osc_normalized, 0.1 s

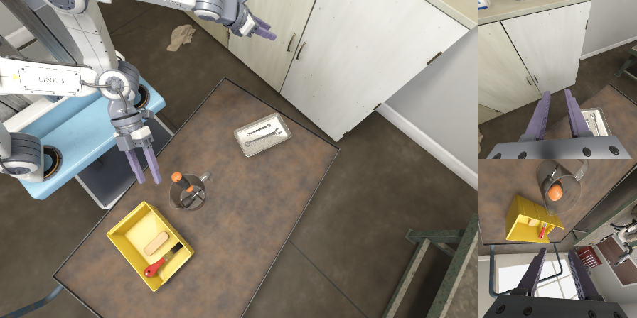R 635 45 908, 66 -36 -65, 71 57 41, 44. L 556 587 982, 26 73 -63, 94 -34 0, 28. Camera 881 82 1539, -18 26 -95, 71 70 6

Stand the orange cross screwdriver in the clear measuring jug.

[0.000, 0.000, 0.000, 0.000, 0.000, 0.000, -0.11, 0.000, 0.000, 0.000, 0.000, 0.000, 0.000, 0.29]
